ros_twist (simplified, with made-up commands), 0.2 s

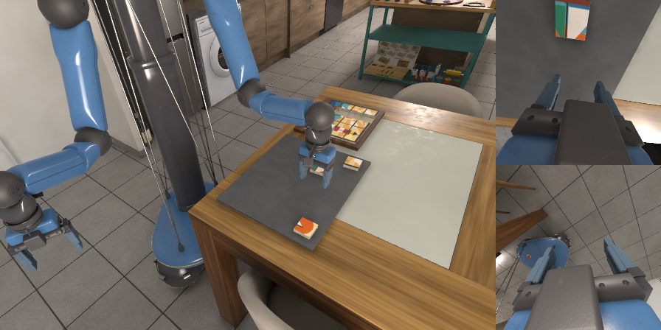R 445 -457 855, 0 0 -100, 0 -100 0, 94. L 555 261 819, 0 1 -100, 92 40 0, 66. Base. Camera 1068 -208 1452, -69 33 -64, 49 87 -8

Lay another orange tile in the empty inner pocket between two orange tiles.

right_twist: {linear: {x: 0.000, y: 0.000, z: 0.000}, angular: {x: 0.00, y: 0.00, z: 0.00}}
right_gripper: {position: 0.094}
left_twist: {linear: {x: 0.191, y: -0.203, z: 0.000}, angular: {x: 0.00, y: 0.00, z: 0.00}}
left_gripper: {position: 0.066}
cmd_vel: {linear: {x: 0.000, y: 0.000}, angular: {z: 0.00}}
